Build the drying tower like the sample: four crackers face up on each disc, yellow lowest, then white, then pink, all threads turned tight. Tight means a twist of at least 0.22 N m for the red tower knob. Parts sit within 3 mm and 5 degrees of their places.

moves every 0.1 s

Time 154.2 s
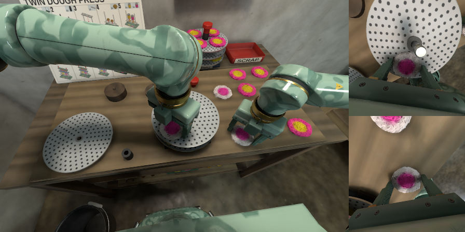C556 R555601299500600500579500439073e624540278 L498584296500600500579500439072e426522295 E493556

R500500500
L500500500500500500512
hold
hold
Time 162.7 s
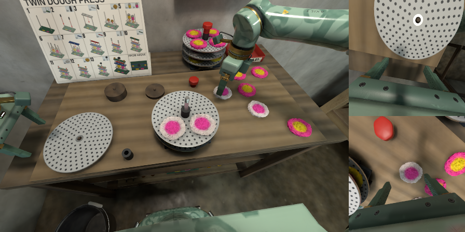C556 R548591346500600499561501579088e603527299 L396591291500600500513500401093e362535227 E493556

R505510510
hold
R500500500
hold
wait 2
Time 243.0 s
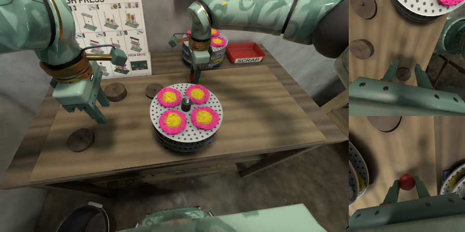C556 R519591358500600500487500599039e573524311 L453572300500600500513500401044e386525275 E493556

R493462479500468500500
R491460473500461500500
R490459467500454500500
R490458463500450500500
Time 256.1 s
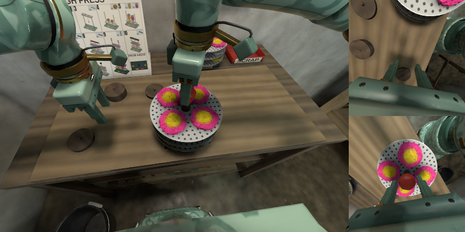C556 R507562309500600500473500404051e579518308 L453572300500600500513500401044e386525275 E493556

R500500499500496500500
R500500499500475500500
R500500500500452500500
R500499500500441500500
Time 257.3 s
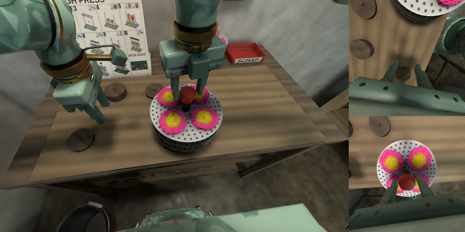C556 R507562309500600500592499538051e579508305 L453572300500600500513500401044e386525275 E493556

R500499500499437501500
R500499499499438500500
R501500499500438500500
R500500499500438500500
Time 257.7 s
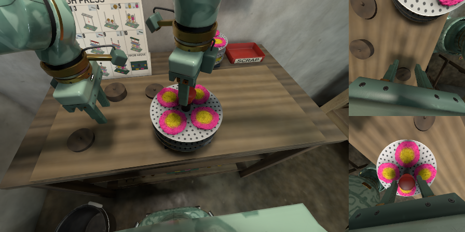C556 R507562309500600500528500596051e579505304 L453572300500600500513500401044e386525275 E493556

R500499500500438501500
R500499500500438501500
R501500499499438500500
R500500499500438500500
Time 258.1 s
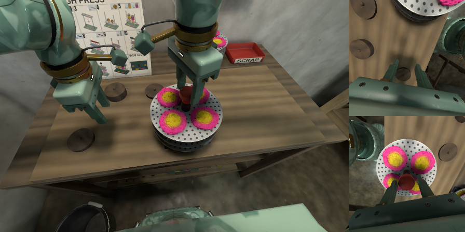C556 R507562309500600500442500581051e579503303 L453572300500600500513500401044e386525275 E493556

R500499499500439500500
R500499499500439500500
R500499500500439500500
R500500500500443500500
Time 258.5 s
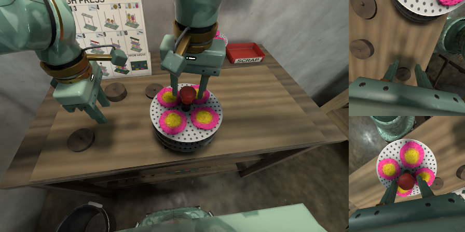C556 R507562309500600500402500518051e579501303 L453572300500600500513500401044e386525275 E493556

R500500500499449500500
R500499499499458500500
R500499499500468500484
R500499499501482500500
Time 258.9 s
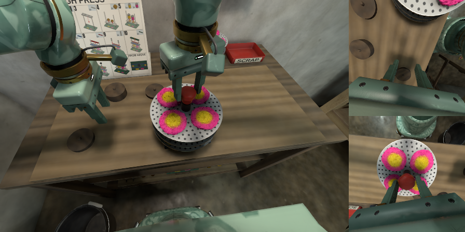C556 R507562309500600500411500454040e579500302 L453572300500600500513500401044e386525275 E493556

R500500500500493500500
hold
hold
R500500499500500500493
hold
R500500499500500500504
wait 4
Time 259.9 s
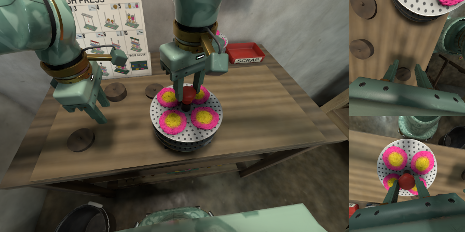C556 R507562309500600500413500451040e579500302 L453572300500600500513500401044e386525275 E493556

R500500500500525500500
R500500500500550500500
R500500499501561500500
R500500499501562500500
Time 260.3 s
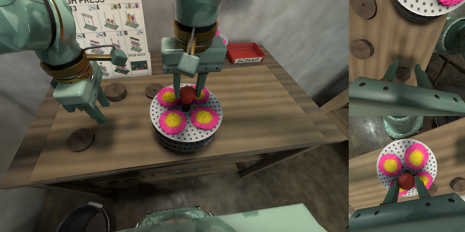C556 R507562309500600500400500506040e579501303 L453572300500600500513500401044e386525275 E493556

R500500499500562500500
R500500499500562500500
R500500500500562500500
R499500500500562500500
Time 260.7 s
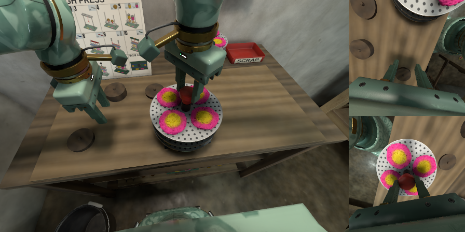C556 R507562309500600500441500581040e579503304 L453572300500600500513500401044e386525275 E493556

R499500500500563499500
R499500500500562499500
R499500500500562500500
R499500500500563500500
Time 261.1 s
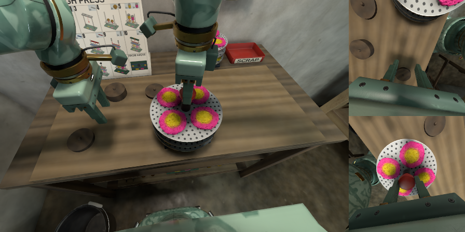C556 R507562309500600500527500596040e579506305 L453572300500600500513500401044e386525275 E493556

R499500500500562500500e500502501
R499500500501562500500
R499500501501562500500
R499500501501561500500
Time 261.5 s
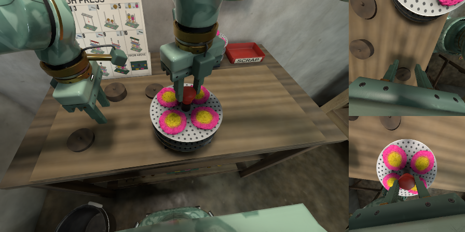C556 R507562308500600500592500540040e579507305 L453572300500600500513500401044e386525275 E493556

R500500501501562500500
R500500501501562500500
R500500501501562499500
R500500501500562499500
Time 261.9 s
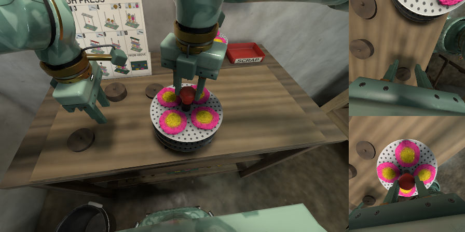C556 R507562308500600500588500453040e580510306 L453572300500600500513500401044e386525275 E493556

R500500501500563499500
R500500501500561499500
R500500501500557499500
R500499500500552499500
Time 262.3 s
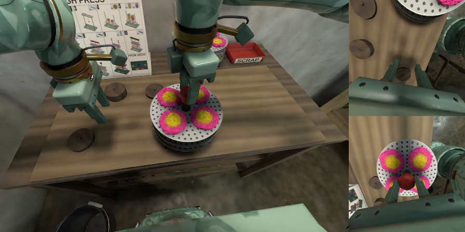C556 R507562308500600500531500405040e579514307 L453572300500600500513500401044e386525275 E493556

R500499500500543500500
R500499500500533500511
R500499500500519500500
hold
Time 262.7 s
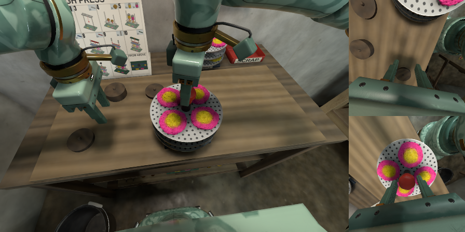C556 R507562309500600500473500404051e579516308 L453572300500600500513500401044e386525275 E493556

hold
R501500499500496500500
R501500499500475500500
R500500499500452500500
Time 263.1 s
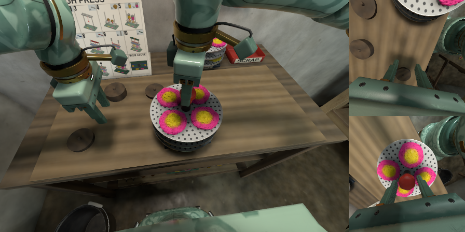C556 R507562308500600500486500401051e579516308 L453572300500600500513500401044e386525275 E493556

R500499500500440500500
R500499499500438500500
R500499499500438500500
R500500500500437500500
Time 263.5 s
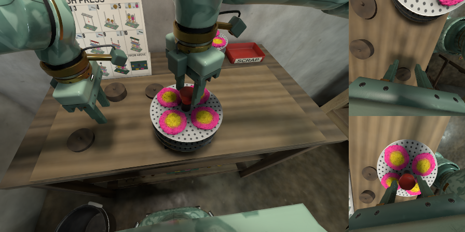C556 R507562308500600500567500426051e579512307 L453572300500600500513500401044e386525275 E493556

R500500500500438500500
R500499499500438500500
R500499499500438500500
R500499499499437500500
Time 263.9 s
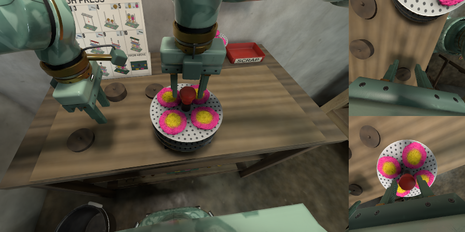C556 R507562308500600500600500506051e579508305 L453572300500600500513500401044e386525275 E493556

R500500500500438500500
R500500500500438501500
R501499500500438501500
R501499499500438500500
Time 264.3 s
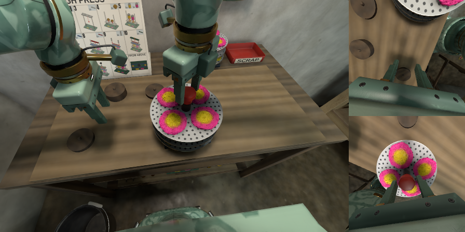C556 R507562309500600500557500582051e580505304 L453572300500600500513500401044e386525275 E493556

R500499499500439500500
R500499499500439500500
R500499499500438500500
R500500499500437500500
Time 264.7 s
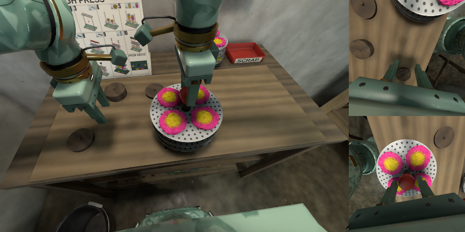C556 R507562308500600500472500596051e579503303 L453572300500600500513500401044e386525275 E493556

R500500500499438500500
R500500500499438500500
R500499500500438500500
R500499499500440500500
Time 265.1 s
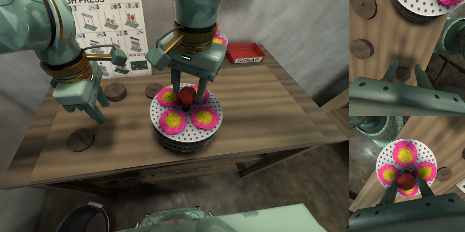C556 R507562309500600500408500539051e579501303 L453572300500600500513500401044e386525275 E493556

R500499499500443500500
R500500499500449500500
R500500499500458500500
R500499499500468500484
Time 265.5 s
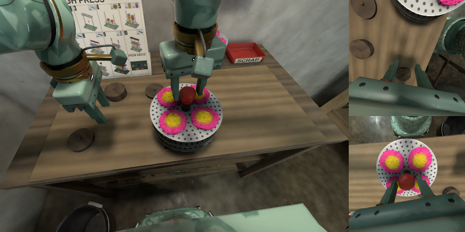C556 R507562308500600500406500466051e579500302 L453572300500600500513500401044e386525275 E493556

R501499500500481500500
hold
hold
hold
R500500500500501500493
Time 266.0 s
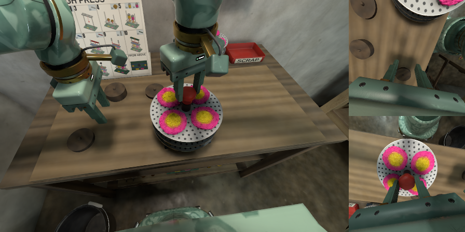C556 R507562309500600501413500451040e579500302 L453572300500600500513500401044e386525275 E493556

hold
R500500500500500500504
hold
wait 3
R500500500500525500500
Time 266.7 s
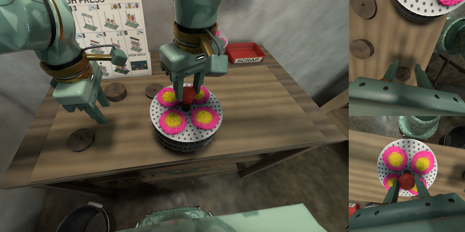C556 R507562309500600500412500453040e579500302 L453572300500600500513500401044e386525275 E493556

R500500500500550500500
R500500500500562500500
R500500500500561500500
R500500500500562500500
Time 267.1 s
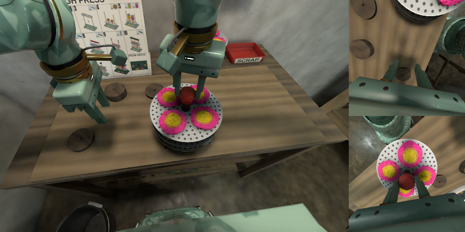C556 R507562309500600500407500537040e579502303 L453572300500600500513500401044e386525275 E493556

R500500500500562500500
R500500500501563500500
R500500500501562500500
R499500500500561500500
